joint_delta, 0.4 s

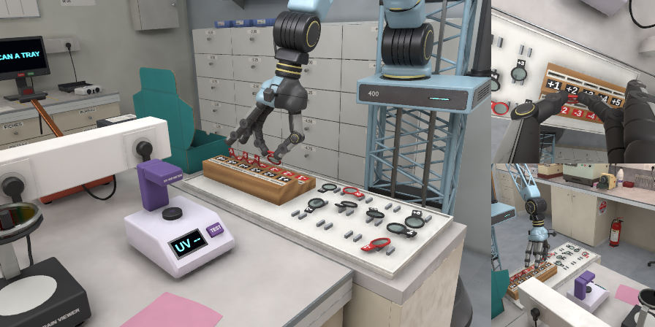R joints -2 29 -7 113 -9 26 83, 709 -80 126, 20 -14 -97, 16 -97 17, 13, tips 0 -20 175, 30 104 173, 0 16 177, -30 97 176. Torso joints 597. Camera 1427 468 430, -70 -62 -35, -65 76 -5

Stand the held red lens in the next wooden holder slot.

R390464357654483217592487t500507498i500504497m500490496r500500500
